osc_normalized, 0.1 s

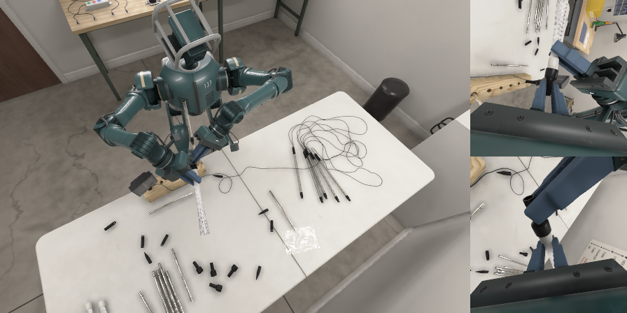R 595 -86 1073, 31 52 -79, 17 79 59, 16. L 521 -74 1088, 32 -75 -58, 10 -58 81, 12. Base. Camera 907 -63 1770, -46 17 -87, 27 96 4

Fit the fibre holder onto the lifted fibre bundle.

[-0.002, 0.001, 0.010, 0.047, -0.034, 0.001, 1.00, 0.002, -0.002, 0.000, 0.000, 0.000, 0.000, 0.98, 0.000, 0.000, 0.000]
